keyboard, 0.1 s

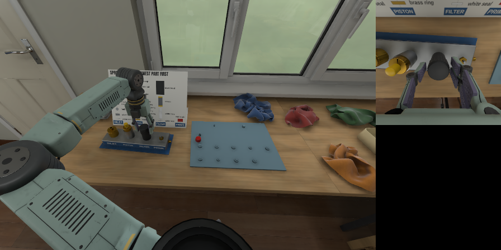R -203 486 485, 0 100 0, 100 0 -6, 55. Base. Camera 1321, 0 69 72, 100 0 0

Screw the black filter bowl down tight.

> q6 x22
